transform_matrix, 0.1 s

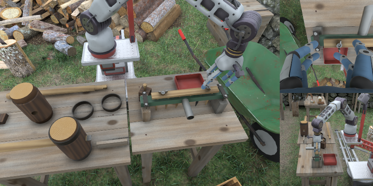R 733 524 187, 0 0 -100, 0 -100 0, 86, tips 18 -28 147, 18 74 146, -18 28 146, -18 -28 146. Base. Camera 1194 147 739, -63 5 -78, 11 99 -3
matrix: 1.000 -0.002 0.003 0.733 -0.002 -1.000 0.002 0.524 0.003 -0.002 -1.000 0.187; gripper: 0.086; thumb: 0.018 -0.028 0.147; index: 0.018 0.074 0.146; middle: -0.018 0.028 0.146; ring: -0.018 -0.028 0.146
base: 0.000 0.000 0.000

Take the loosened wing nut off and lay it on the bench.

matrix: 1.000 -0.001 0.001 0.732 -0.001 -1.000 0.000 0.487 0.001 0.000 -1.000 0.182; thumb: 0.018 -0.027 0.146; index: 0.018 0.074 0.147
